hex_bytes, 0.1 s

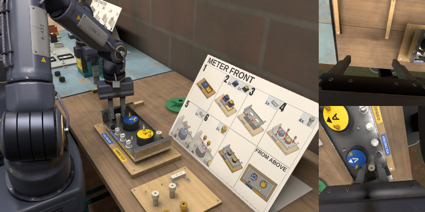R -142 516 869, 0 100 0, -96 0 -29, 25. L -257 444 1032, 0 100 0, 53 0 -85, 110. Base. Camera 595, 0 49 87, 100 0 0

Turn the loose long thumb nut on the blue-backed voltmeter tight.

8008008008017FE57CB62800800800800800800001800800800
